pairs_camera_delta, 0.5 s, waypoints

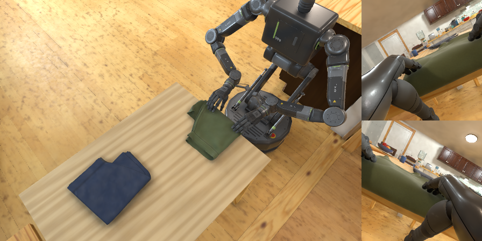R 208 -62 1486, -33 90 28, -53 7 -84, 96, tips 15 -12 123, 21 106 124, 4 107 125, -12 107 121, -28 104 102. L 312 35 1424, -62 64 44, 53 -6 84, 96, tips 15 12 123, 21 -106 124, 4 -107 125, -12 -107 122, -28 -104 102. Base. Camera 1965, -1 -53 -85

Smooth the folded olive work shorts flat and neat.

R: position x=+2 y=-2 z=+1 rotation rx=+0.1 ry=+0.1 rz=-0.1 thumb thumb_x=+0 thumb_y=+0 thumb_z=+0 index index_x=+0 index_y=+0 index_z=+0 middle middle_x=+0 middle_y=-4 middle_z=+1 ring ring_x=-1 ring_y=-2 ring_z=+1 little little_x=+0 little_y=+0 little_z=+0 | L: position x=+2 y=-1 z=+3 rotation rx=+0.4 ry=+0.7 rz=-0.5 thumb thumb_x=+0 thumb_y=+0 thumb_z=+1 index index_x=+0 index_y=+0 index_z=+0 middle middle_x=-1 middle_y=+5 middle_z=+1 ring ring_x=-1 ring_y=+2 ring_z=+0 little little_x=+0 little_y=+0 little_z=+0 | base forward=+0 left=+0 turn_left=+0.0
